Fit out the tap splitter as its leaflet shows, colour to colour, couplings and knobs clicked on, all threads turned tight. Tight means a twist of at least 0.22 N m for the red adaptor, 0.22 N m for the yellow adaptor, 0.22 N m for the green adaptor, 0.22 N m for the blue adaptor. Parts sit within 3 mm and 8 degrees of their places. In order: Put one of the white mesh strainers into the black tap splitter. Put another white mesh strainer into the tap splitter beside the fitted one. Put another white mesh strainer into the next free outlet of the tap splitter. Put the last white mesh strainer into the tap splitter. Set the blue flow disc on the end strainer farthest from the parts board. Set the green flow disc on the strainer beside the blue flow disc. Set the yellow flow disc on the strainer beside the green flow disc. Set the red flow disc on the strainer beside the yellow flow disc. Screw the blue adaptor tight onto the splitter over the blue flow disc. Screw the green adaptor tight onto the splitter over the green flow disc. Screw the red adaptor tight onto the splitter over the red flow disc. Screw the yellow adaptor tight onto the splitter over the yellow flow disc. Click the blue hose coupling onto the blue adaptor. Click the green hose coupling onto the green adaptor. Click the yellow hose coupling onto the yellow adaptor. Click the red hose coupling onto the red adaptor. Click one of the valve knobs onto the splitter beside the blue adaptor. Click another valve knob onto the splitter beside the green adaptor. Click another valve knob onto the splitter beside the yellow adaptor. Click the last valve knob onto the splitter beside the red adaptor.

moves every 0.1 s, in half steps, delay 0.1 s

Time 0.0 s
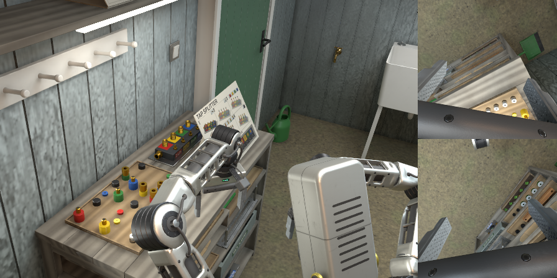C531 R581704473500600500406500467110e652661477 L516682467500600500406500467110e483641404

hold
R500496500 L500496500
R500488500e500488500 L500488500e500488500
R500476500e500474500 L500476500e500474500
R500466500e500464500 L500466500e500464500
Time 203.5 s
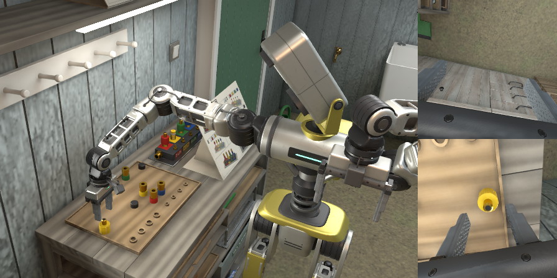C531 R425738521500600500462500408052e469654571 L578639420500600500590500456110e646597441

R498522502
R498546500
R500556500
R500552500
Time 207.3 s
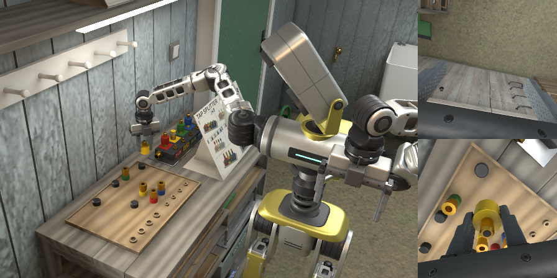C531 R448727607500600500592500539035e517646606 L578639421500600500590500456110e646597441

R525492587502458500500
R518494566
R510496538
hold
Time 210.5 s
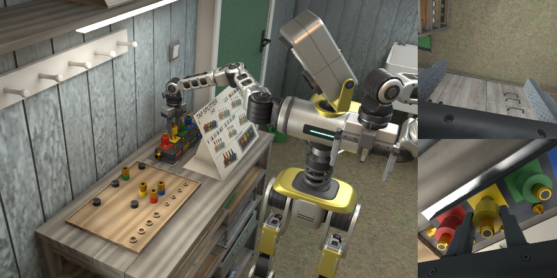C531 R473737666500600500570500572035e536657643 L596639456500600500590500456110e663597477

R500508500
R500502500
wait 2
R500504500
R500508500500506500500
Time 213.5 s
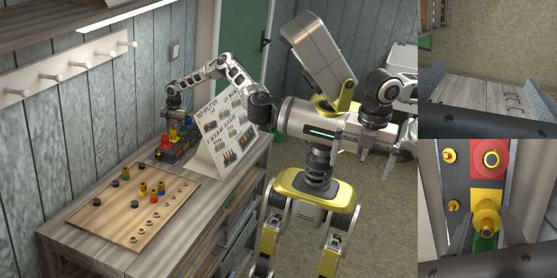C531 R472740666500600500402500518035e526645639 L596639456500600500590500456110e663597477

R500502498500602500500e480480487
R500502498500602500500
R498502498502602500500e489492494
R498502498502596500500
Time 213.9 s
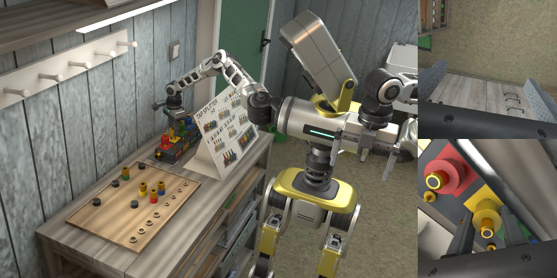C531 R473740666500600500451500587035e522642636 L596639456500600500590500456110e663597477

R498502500502560500500
R498502500502520500500
hold
R498502500502500500500
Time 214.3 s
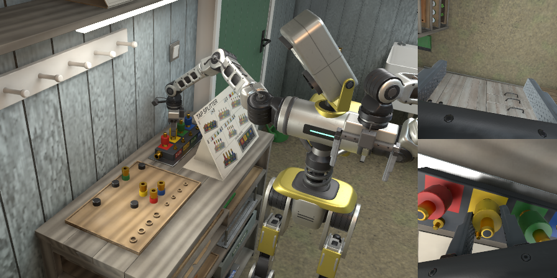C531 R473740666500600500495500600035e521641636 L596639456500600500590500456110e664597476

hold
R498502500502500500510
R498500500
R500500500502492500500
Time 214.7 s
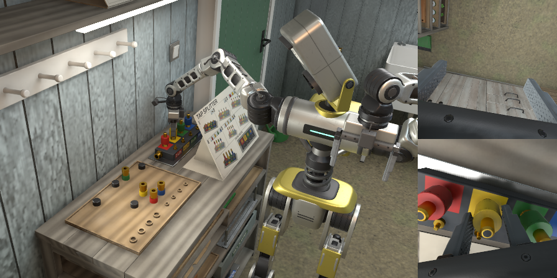C531 R473741666500600500496500600045e521641636 L596639456500600500590500456110e664597476

R500498502502456500500
R500498502500416500500
R500500502500400500500
R502500500500398500500
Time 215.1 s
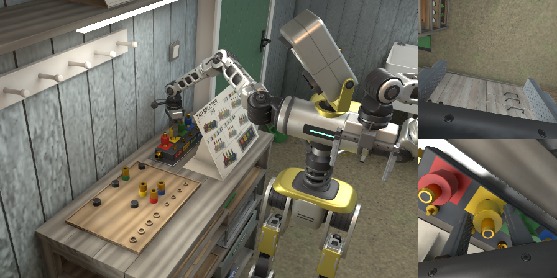C531 R473740666500600500455500589045e523642637 L596638456500600500590500456110e664597476

R500500498500398500500
R500500500500398500500
R500500500500398498500
R500500502500398500500e509514505
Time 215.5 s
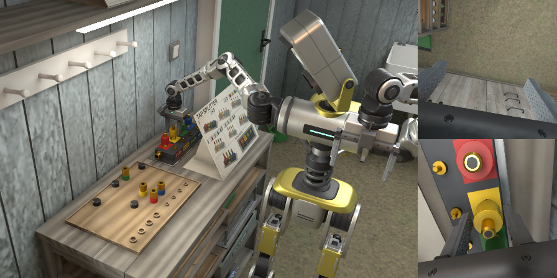C531 R473740666500600500409500541045e527646639 L596638456500600500590500456110e664597476

R500500500500396500500
R500500500500396500500
R500500500500398500500
R500500500500398500500
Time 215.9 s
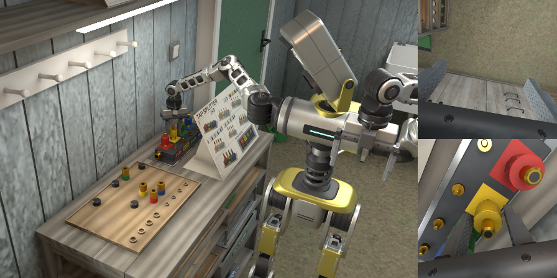C531 R473740666500600500410500456045e530649641 L596639456500600500590500456110e663597477

R500500500500398498500
R500500500500398500500
R502500500500398500500e506508503
R500500500500396500500
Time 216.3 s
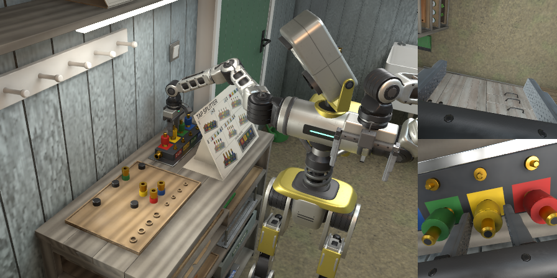C531 R473740666500600500467500406045e532653642 L595638456500600500590500456110e663597477

R498500500502396500500
R500502500500398500500
R500500500500398500500
R500500500500398500500
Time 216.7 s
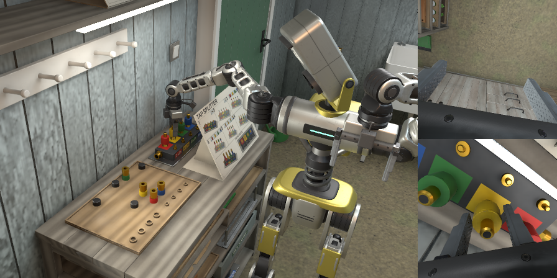C531 R473740666500600500543500410045e534655642 L595639456500600500590500456110e664597476

R500500500500396500500
R500500500502396500500
R500500500502398500500e504500501
R500500500500404498500
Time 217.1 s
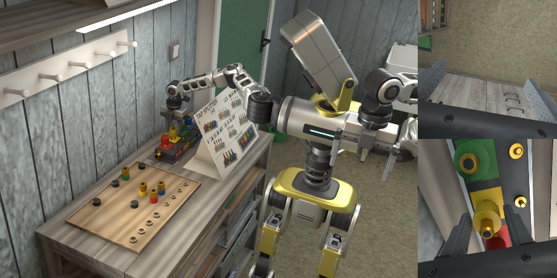C531 R472740666499600500594501466045e535657642 L596639456500600500590500456110e664597476

R500500500500440498500
R500500500500480500500
hold
R500500500500500500481
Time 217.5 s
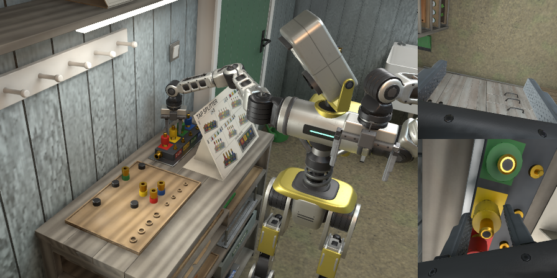C531 R473740666500600500600500502045e535658642 L595638456500600500590500456110e663597477

hold
hold
hold
R502500500500508500500
R502502500500544500500
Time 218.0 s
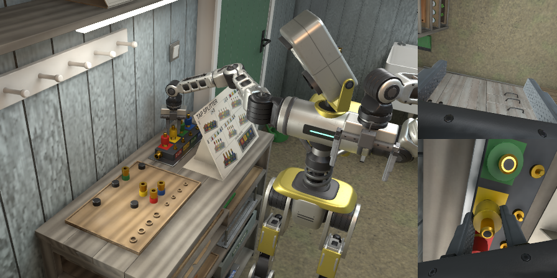C531 R472740666500600500600500502035e535658642 L595638456500600500590500456110e663597477

R502502500500582500500
R502502500500600500500
R502502500500604500500
R502502500500604500500e496490499
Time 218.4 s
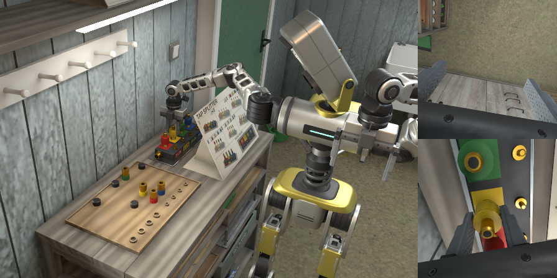C531 R472740666500600500592500462035e534657642 L595639456500600500590500456110e663597477

R500502500500604500500
R500502500500604502500
R500502500500604502500e494486499 Le500500502
R500502500500604500500
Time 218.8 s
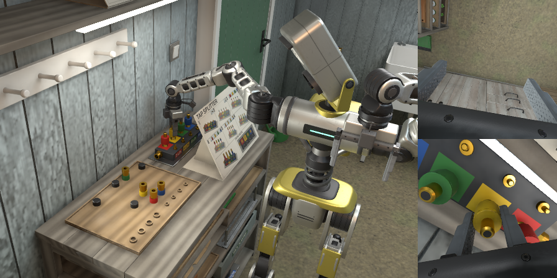C531 R472740666500600500529500404035e533655642 L596639456500600500590500456110e664597476

R500502500500602502500
R500500500500602502500
R500500500500604502500
R500500500500604502500
